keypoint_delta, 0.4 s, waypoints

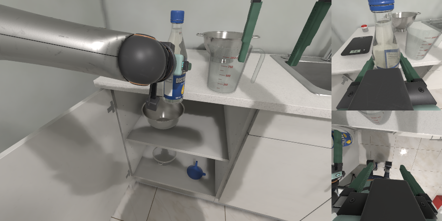R 200 82 298, 0 100 0, 97 0 -26, 80. L 28 138 419, 27 33 91, 96 0 -29, 64. Camera 1150, 0 58 82, 100 0 0

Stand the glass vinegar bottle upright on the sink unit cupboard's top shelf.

R500500500 L523645489489500503508501497
